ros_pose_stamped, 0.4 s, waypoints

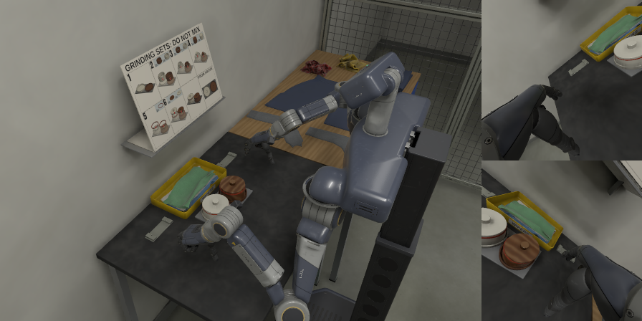R 471 -178 153, 1 0 -100, 100 -1 1, 96, tips 15 -13 123, 24 106 124, 6 106 125, -10 40 66, -21 39 60. L 412 342 160, 0 0 -100, -100 0 0, 96, tips 15 12 123, 24 -106 124, 7 -106 125, -10 -40 66, -21 -39 59. Base. Camera -92 982 1170, 38 -68 -63, -87 -49 1
right_pose: {position: {x: 0.4709, y: -0.1783, z: 0.1531}, orientation: {x: 0.710, y: 0.704, z: 0.001, w: 0.004}}
right_gripper: {position: 0.0960}
right_thumb: {thumb_x: 0.0153, thumb_y: -0.0126, thumb_z: 0.1229}
right_index: {index_x: 0.0237, index_y: 0.1057, index_z: 0.1243}
right_middle: {middle_x: 0.0058, middle_y: 0.1065, middle_z: 0.1253}
right_ring: {ring_x: -0.0100, ring_y: 0.0403, ring_z: 0.0663}
right_little: {little_x: -0.0209, little_y: 0.0388, little_z: 0.0599}
left_pose: {position: {x: 0.4117, y: 0.3425, z: 0.1605}, orientation: {x: 0.706, y: -0.708, z: 0.003, w: 0.000}}
left_gripper: {position: 0.0960}
left_thumb: {thumb_x: 0.0150, thumb_y: 0.0121, thumb_z: 0.1230}
left_index: {index_x: 0.0239, index_y: -0.1060, index_z: 0.1240}
left_middle: {middle_x: 0.0067, middle_y: -0.1058, middle_z: 0.1254}
left_ring: {ring_x: -0.0097, ring_y: -0.0400, ring_z: 0.0659}
left_little: {little_x: -0.0213, little_y: -0.0394, little_z: 0.0592}
base: {forward: 0.0000, left: 0.0000, turn_left: 0.000}

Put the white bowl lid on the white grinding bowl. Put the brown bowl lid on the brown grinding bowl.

right_pose: {position: {x: 0.4418, y: -0.2240, z: 0.1589}, orientation: {x: 0.710, y: 0.704, z: -0.001, w: 0.003}}
right_thumb: {thumb_x: 0.0153, thumb_y: -0.0127, thumb_z: 0.1232}
right_index: {index_x: 0.0236, index_y: 0.1059, index_z: 0.1244}
right_middle: {middle_x: 0.0059, middle_y: 0.1067, middle_z: 0.1253}
right_ring: {ring_x: -0.0101, ring_y: 0.0404, ring_z: 0.0656}
right_little: {little_x: -0.0206, little_y: 0.0387, little_z: 0.0600}
left_pose: {position: {x: 0.4043, y: 0.3537, z: 0.1612}, orientation: {x: 0.706, y: -0.708, z: 0.002, w: 0.000}}
left_thumb: {thumb_x: 0.0152, thumb_y: 0.0120, thumb_z: 0.1227}
left_index: {index_x: 0.0239, index_y: -0.1062, index_z: 0.1239}
left_middle: {middle_x: 0.0066, middle_y: -0.1060, middle_z: 0.1254}
left_ring: {ring_x: -0.0099, ring_y: -0.0400, ring_z: 0.0651}
left_little: {little_x: -0.0212, little_y: -0.0395, little_z: 0.0592}
base: {forward: 0.0002, left: 0.0000, turn_left: 0.000}
